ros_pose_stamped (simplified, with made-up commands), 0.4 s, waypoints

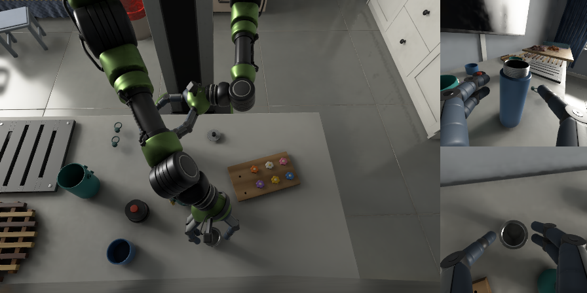R 704 115 828, 39 0 -92, -1 -100 0, 58, tips 0 -38 145, 12 37 146, -12 37 146. L 404 -19 898, 54 -83 -17, -84 -55 0, 80, tips 0 49 146, 12 -47 147, -12 -48 147. Base. Camera 789 123 1501, -45 2 -89, 2 100 2
right_pose: {position: {x: 0.7039, y: 0.1148, z: 0.8284}, orientation: {x: 0.980, y: -0.003, z: 0.201, w: 0.000}}
right_gripper: {position: 0.0579}
right_thumb: {thumb_x: 0.0000, thumb_y: -0.0381, thumb_z: 0.1451}
right_index: {index_x: 0.0115, index_y: 0.0369, index_z: 0.1464}
right_middle: {middle_x: -0.0115, middle_y: 0.0369, middle_z: 0.1464}
left_pose: {position: {x: 0.4042, y: -0.0193, z: 0.8978}, orientation: {x: 0.673, y: -0.364, z: 0.566, w: 0.307}}
left_gripper: {position: 0.0797}
left_thumb: {thumb_x: 0.0000, thumb_y: 0.0492, thumb_z: 0.1460}
left_index: {index_x: 0.0115, index_y: -0.0474, index_z: 0.1465}
left_middle: {middle_x: -0.0115, middle_y: -0.0478, middle_z: 0.1468}
base: {forward: 0.0000, left: 0.0000, turn_left: 0.000}

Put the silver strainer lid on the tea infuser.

right_pose: {position: {x: 0.7040, y: 0.1149, z: 0.8281}, orientation: {x: 0.980, y: -0.003, z: 0.201, w: 0.000}}
right_gripper: {position: 0.0573}
right_thumb: {thumb_x: 0.0000, thumb_y: -0.0376, thumb_z: 0.1452}
right_index: {index_x: 0.0115, index_y: 0.0364, index_z: 0.1466}
right_middle: {middle_x: -0.0115, middle_y: 0.0364, middle_z: 0.1466}
left_pose: {position: {x: 0.3966, y: -0.0031, z: 0.8978}, orientation: {x: 0.662, y: -0.384, z: 0.556, w: 0.325}}
left_gripper: {position: 0.0802}
left_thumb: {thumb_x: 0.0000, thumb_y: 0.0495, thumb_z: 0.1460}
left_index: {index_x: 0.0115, index_y: -0.0477, index_z: 0.1465}
left_middle: {middle_x: -0.0115, middle_y: -0.0482, middle_z: 0.1468}
base: {forward: 0.0000, left: -0.0001, turn_left: 0.000}
